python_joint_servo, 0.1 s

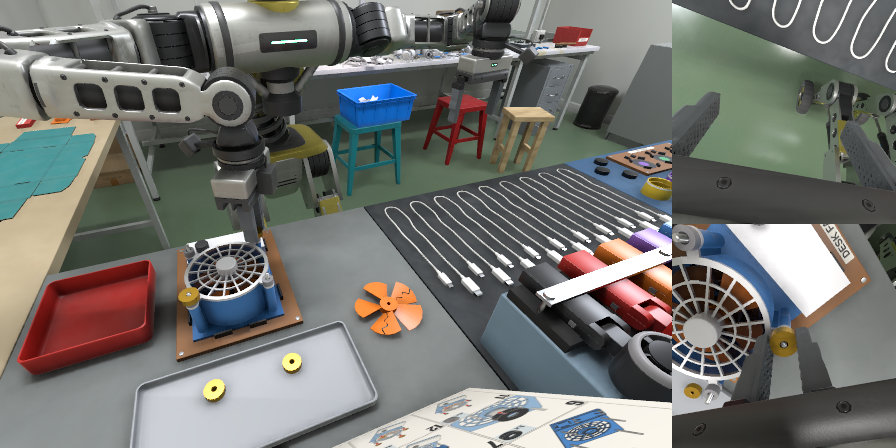R joints 94 52 -99 124 -91 84 17, 355 -178 895, 0 0 -100, -82 58 0, 22. L joints 124 100 -107 132 -83 106 -146, 266 381 972, 0 0 -100, 0 -100 0, 110. Torso joints 371. Base. Camera 789 -259 1223, -70 38 -60, 47 88 0
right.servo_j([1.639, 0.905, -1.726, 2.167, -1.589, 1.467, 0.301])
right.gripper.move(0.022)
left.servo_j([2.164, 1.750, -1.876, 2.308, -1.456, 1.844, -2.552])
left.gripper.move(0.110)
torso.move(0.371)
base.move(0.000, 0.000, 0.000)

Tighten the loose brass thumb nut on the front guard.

right.servo_j([1.632, 0.906, -1.720, 2.171, -1.597, 1.474, 0.838])
right.gripper.move(0.000)
left.servo_j([2.163, 1.751, -1.876, 2.309, -1.457, 1.843, -2.552])
